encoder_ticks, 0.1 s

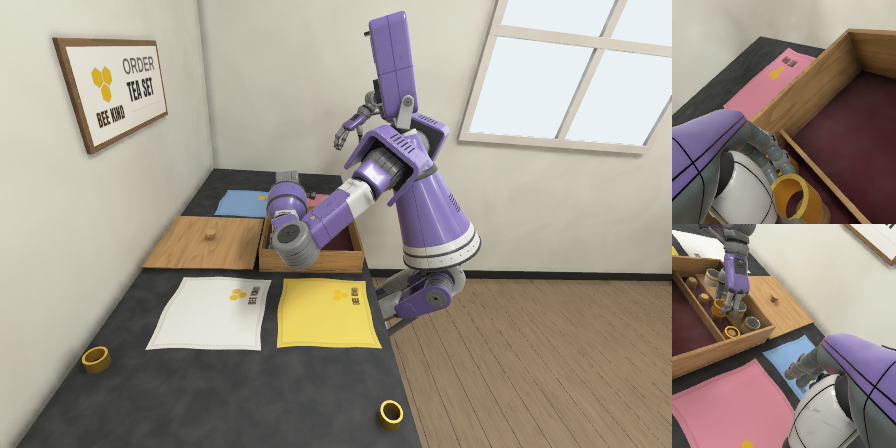R joints 40 87 12 127 114 -76 -17, 365 -260 283, 0 0 -100, 53 85 0, 96, tips 15 -12 123, 21 106 124, 4 106 125, -13 107 122. L joints 55 59 -38 132 73 -67 -15, 372 128 78, 0 1 -100, -34 94 0, 37, tips 15 -20 124, 25 -72 125, 6 -73 125, -10 -42 56. Torso joints 409. Base. Camera -171 985 648, 36 -79 -49, -88 -46 10
2509,3033,2187,3496,3347,1180,1850,96,15,-12,123,21,106,124,4,106,125,-13,107,122,2671,2720,1610,3547,2881,1290,1876,37,15,-20,124,25,-72,125,6,-73,125,-10,-42,56,409,0,0,2048

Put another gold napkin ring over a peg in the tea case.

2509,3033,2187,3496,3346,1179,1850,96,15,-12,123,21,106,124,4,106,125,-13,107,122,2665,2721,1608,3542,2879,1297,1869,22,17,-38,120,23,-63,123,6,-65,123,-10,-42,56,409,0,0,2048
